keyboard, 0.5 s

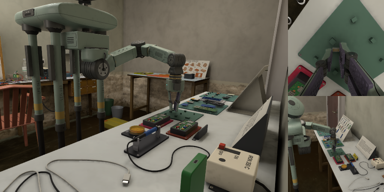R 163 257 947, 0 100 0, 99 0 13, 13. Base. Camera 289, 1 21 98, 100 -3 0

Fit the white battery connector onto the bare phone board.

> a37 r23 s42 e41 x3
